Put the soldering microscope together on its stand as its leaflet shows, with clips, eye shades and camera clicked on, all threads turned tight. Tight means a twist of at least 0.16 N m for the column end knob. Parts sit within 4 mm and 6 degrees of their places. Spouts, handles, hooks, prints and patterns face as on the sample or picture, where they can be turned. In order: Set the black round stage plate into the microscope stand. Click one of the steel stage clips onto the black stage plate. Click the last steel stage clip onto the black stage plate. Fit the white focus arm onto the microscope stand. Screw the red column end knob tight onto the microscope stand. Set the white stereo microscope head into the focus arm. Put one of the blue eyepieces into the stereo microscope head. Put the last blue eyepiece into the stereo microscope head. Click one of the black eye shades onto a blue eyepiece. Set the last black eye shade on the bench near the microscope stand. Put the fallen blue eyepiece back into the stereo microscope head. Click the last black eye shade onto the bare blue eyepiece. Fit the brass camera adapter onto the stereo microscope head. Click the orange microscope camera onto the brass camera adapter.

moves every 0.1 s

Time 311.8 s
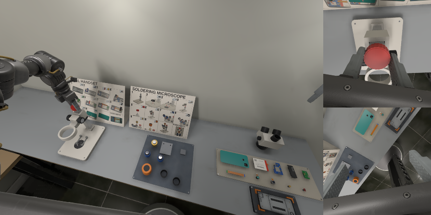C549 R613569305500600500555500416110e639497249 L375649381499600499587500450043e385556324 E507548

L500500500500563500500
L500500500500563500500
L500500500500562500500
L500500500500545500500
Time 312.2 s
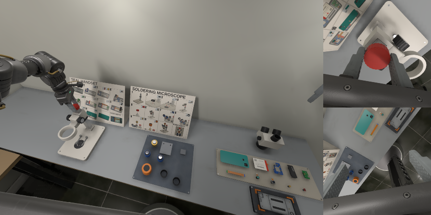C549 R613569305500600500555500416110e639497249 L375649381499600500524500403043e385553324 E507548

L500500500500523500500
hold
hold
L500500500500500500509
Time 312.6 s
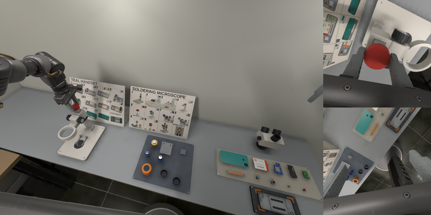C549 R613569305500600500555500416110e639497249 L375649381499600500494500400043e385552324 E507548

hold
hold
hold
L500500500500498500500
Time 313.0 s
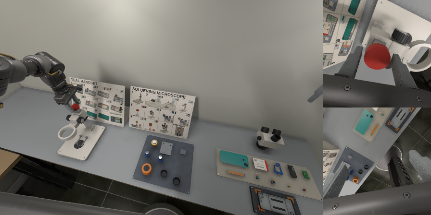C549 R613569305500600500555500416110e639497249 L375649381499600500493500400052e385552324 E507548

L500499500500482500500
L500499500500460500500
L499500500500444500500
L499501499500438500500
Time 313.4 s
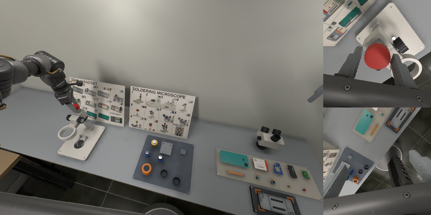C549 R613569305500600500555500416110e639497249 L375649381499600500543500410052e385554324 E507548

L500500499500438500500
L500500500500438500500
L500500500500438500500
L500500500500438500500
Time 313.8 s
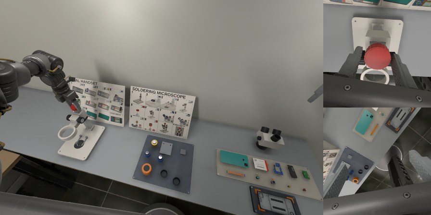C549 R613569305500600500555500416110e639497249 L375649381500600499595500470052e385558324 E507548

L500500500500438500500
L500500500500439500500
L500500500500439500500
L500500499500438500500e498500499
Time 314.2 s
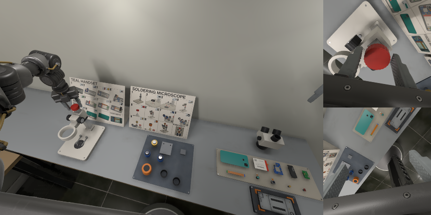C549 R613569305500600500555500416110e639497249 L375649381500600499592500539052e386562324 E507548

L500499500500438500500
L501499500500438500500e498497499
L501500500500438500500
L500500500500438500500e498499499
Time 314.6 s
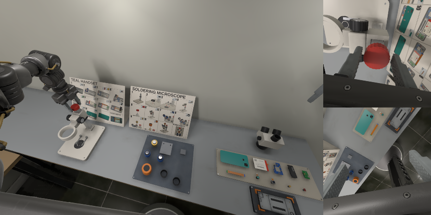C549 R613569305500600500555500416110e639497249 L375649381501600500526500597052e385562324 E507548

L500500499500438500500
L500500500500438500500e498498499
L500500499500438500500
L500500500500438500500e499500500
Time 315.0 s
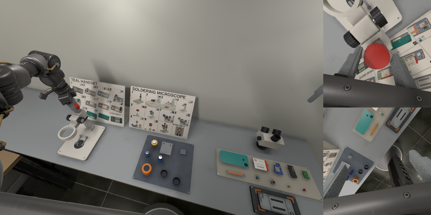C549 R613569305500600500555500416110e639497249 L375649381501600500448500586052e384562324 E507548

L500499500500438500500
L500500500500438500500e500499501
L500500500500438500500e500499501
L500500499500438500500e498497500
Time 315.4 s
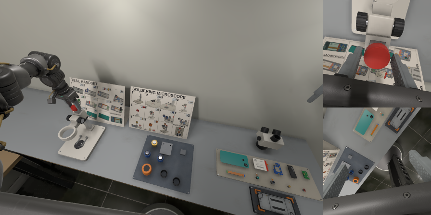C549 R613569305500600500555500416110e639497249 L375649381500600501402500521052e384562323 E507548

L500500500500438499500e500500500
L500499500500438499500e500499500
L500500500500437500500
L500500500500439500500e499498500
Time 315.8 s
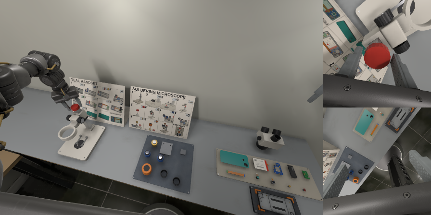C549 R613569305500600500555500416110e639497249 L375649381500600500417500444052e384562324 E507548

L500500500500456500500
L500499500500478500500
hold
L500500499500500500497
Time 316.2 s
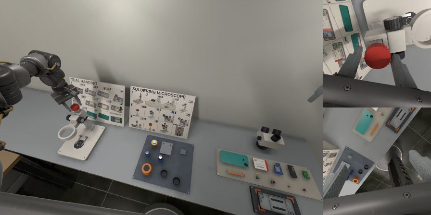C549 R613569305500600500555500416110e639497249 L375649381500600500437500422052e384561324 E507548

hold
hold
L500500500500500500497
hold
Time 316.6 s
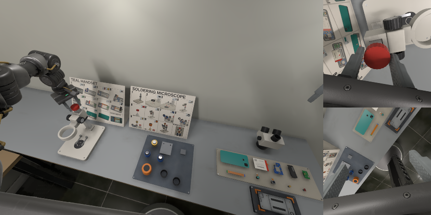C549 R613569305500600500555500416110e639497249 L375649381500600500437500422046e384561323 E507548

L500500500500500500497
hold
L500500500500500500497
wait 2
L500500500500502500500
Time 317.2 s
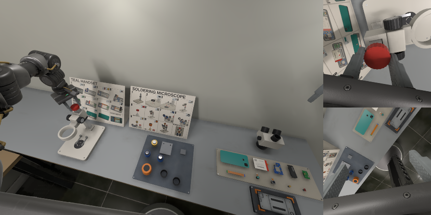C549 R613569305500600500555500416110e639497249 L375649381500600500437500422042e384562324 E507548

L500500500500518500500
L500500500500540500500
L500500500500557500500
L500500500500563500500
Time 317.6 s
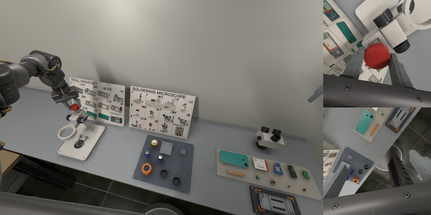C549 R613569305500600500555500416110e639497249 L375649381500600501407500464042e384560324 E507548

L500500500500563500500
L500500500500563500500
L500500500500563500500
L500500500500563500500
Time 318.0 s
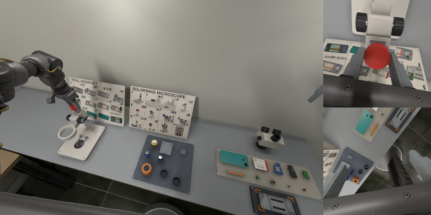C549 R613569305500600500555500416110e639497249 L375649381500600500406500535042e384557324 E507548

L500500500500563500500
L500500500500562500500e501498502
L500500500500562500500
L500500500500562500500e501502501
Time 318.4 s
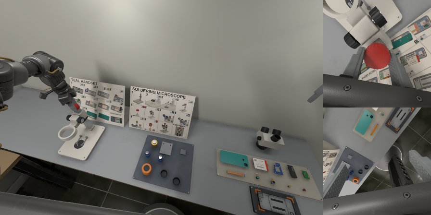C549 R613569305500600500555500416110e639497249 L375649381501600500470500595042e384556324 E507548

L500500500500563500500
L499500500500563500500e501502501
L499500500500564500500e501502502
L499500500500563500500e501503501
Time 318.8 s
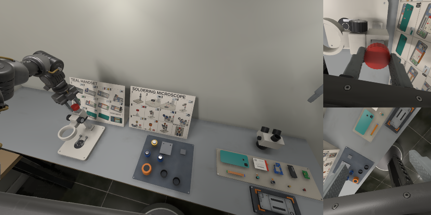C549 R613569305500600500555500416110e639497249 L375649381501600499550500587042e385556324 E507548

L499500500500563500500
L499500500500563500500e501499501
L500500500500562500500e501501500
L500500500500563500500
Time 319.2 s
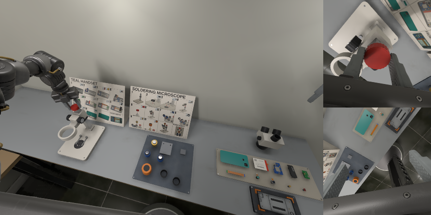C549 R613569305500600500555500416110e639497249 L375649381500600499597500524042e385556324 E507548

L500500501500563500500e500501500
Re500500500 L500500501500563500500e499501499
L500500501500562500500
L500500501500563500500e499499500
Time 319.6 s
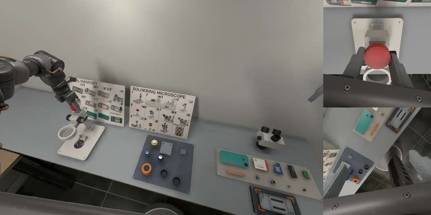C549 R613568305500600500555500416110e639497249 L375649381500600499584500445043e385556325 E507548

Re501500501 L500500500501564500500e496501498
L500500500501563500500
L500500500500562500500
L500500500500562500500
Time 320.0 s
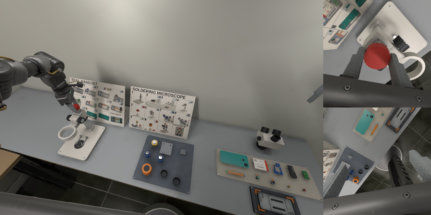C549 R613569305500600500555500416110e640497249 L375650381499600500517500401042e385555324 E507548

L500500500500545500500
L500500500500522500500
hold
hold
L500500500500500500500
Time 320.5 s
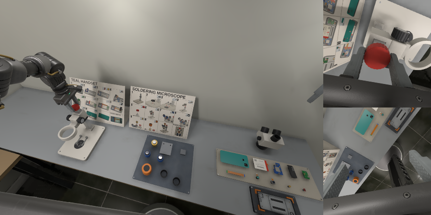C549 R613569305500600500555500416110e639497249 L375650381500600500488500401042e385553324 E507548

hold
hold
L500500500500500500509
hold
hold
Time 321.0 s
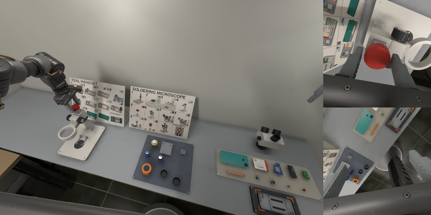C549 R613569305500600500555500416110e639497249 L375650381500600500487500401051e385553324 E507548

hold
L500500500500491500500
L500500500500470500500
L500500500500450500500
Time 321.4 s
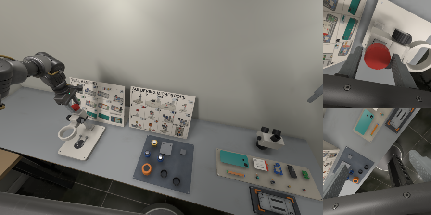C549 R613569305500600500555500416110e639497249 L375650381500600500494500400051e385554324 E507548

L500500500500439500500
L500500500500436500500
L500500499500436500500
L500500499500436500500
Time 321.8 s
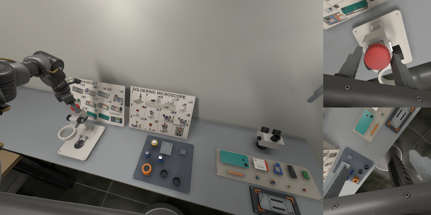C549 R613569305500600500555500416110e639497249 L375650381500600500566500425051e385558324 E507548

L500500499500436500500
L500500500500436500500
L500500500500437500500
L500500500500436500500e501504501
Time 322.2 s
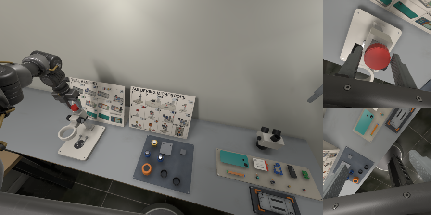C549 R613569305500600500555500416110e639497249 L375650381500600499600500508051e385562324 E507548

L500499500500436500500
L500499499500436500500e499500500
L500500499500436500500e499500500
L500500500500437500500e499498500
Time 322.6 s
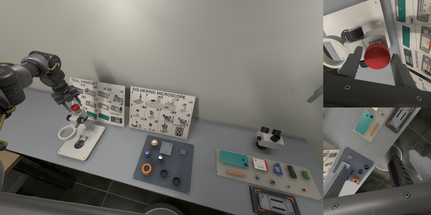C549 R613569305500600500555500416110e639497249 L375650381500600500569500573051e385562324 E507548

L500500500500436500500
L501499500500436500500e498500500
L500500500500435500500
L500500500500436500500e499498500
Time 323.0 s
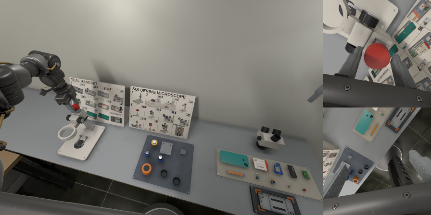C549 R613569305500600500555500416110e639497249 L375649381501600500493500600051e385562324 E507548

L500500500500436500500
L500500500500445500500e499498499
L500500499500466500500
L500500500500486500500
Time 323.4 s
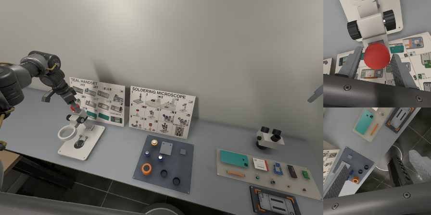C549 R613569305500600500555500416110e639497249 L375649381500600500423500564051e385562324 E507548

hold
L500500500500500500496
hold
L500500499500501500496
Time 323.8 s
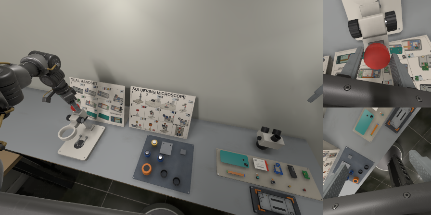C549 R613569305500600500555500416110e639497249 L375649381500600500422500562047e385562324 E507548

L500500500500500500496
L500500500500500500496
hold
L500500500500500500496
hold
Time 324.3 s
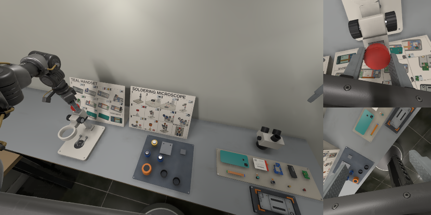C549 R613569305500600500555500416110e639497249 L375649381500600500422500562042e385562324 E507548

L500500500500508500500
L500500500500528500500
L500500500500547500500
L500500500500558500500
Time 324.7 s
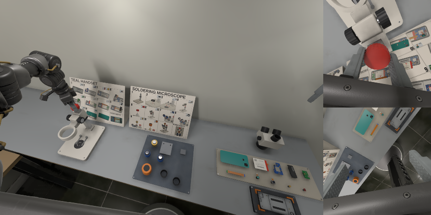C549 R613569305500600500555500416110e639497249 L375649381500600500452500588042e384561324 E507548

L500500500500560500500
L500500500500560500500
L500500500500559500500
L500500500500559500500
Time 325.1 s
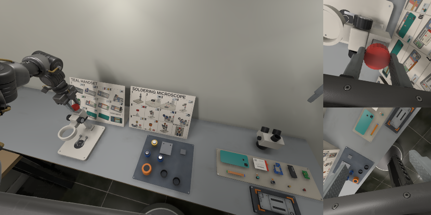C549 R613569305500600500555500416110e639497249 L375649381501600500518500598042e385558324 E507548

L500500500500559500500
L500500500500559500500
L500500500500559500500e501498501
L500500500500560500500e501501500
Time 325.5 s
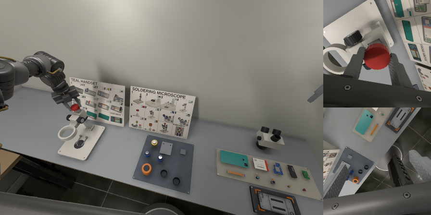C549 R613569305500600500555500416110e639497249 L375650381500600499587500550042e385556324 E507548

L500500500500555500500
L500500500500546500500e500501501
L500500500500537500500
L500500500500532500500
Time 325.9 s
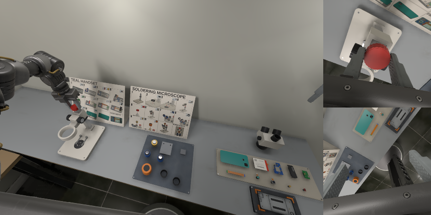C549 R613569305500600500555500416110e639497249 L375649381500600499600500499042e385556324 E507548

L500500500500531500500e500501501
L500500500500531500500
L500500500500531500500
L500500500500531500500e500502499
